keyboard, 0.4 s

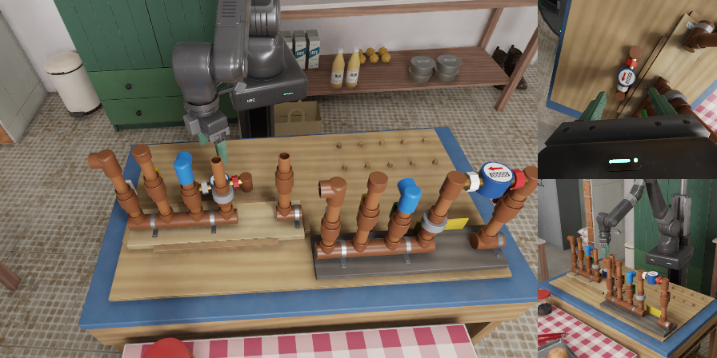R -152 587 615, 0 100 0, 60 0 -80, 77. Base. Camera 763, -3 75 66, 100 3 0

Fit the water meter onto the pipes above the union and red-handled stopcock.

> f68 w1
